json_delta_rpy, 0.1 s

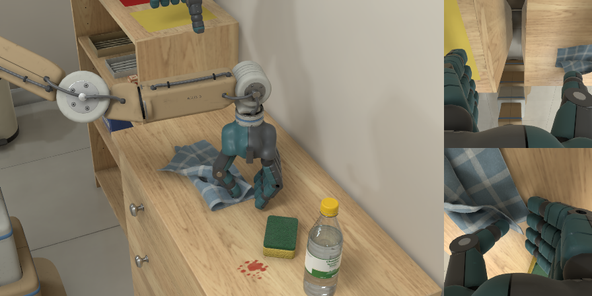R 628 -497 35, 1 0 -100, 90 -43 0, 29, tips 0 -29 180, 43 26 184, 14 26 184, -14 26 184, -43 26 184. L 656 -68 288, 0 0 -100, 1 -100 0, 156, tips 0 97 180, 43 -93 183, 14 -93 183, -14 -93 183, -43 -93 183. Camera 91 -1513 940, 35 74 -57, 91 -42 0

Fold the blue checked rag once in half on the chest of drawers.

{"right": {"position": {"x": 5.6, "y": 0.1, "z": 0.5}, "rotation": {"roll": -0.7, "pitch": -1.6, "yaw": 0.3}}}
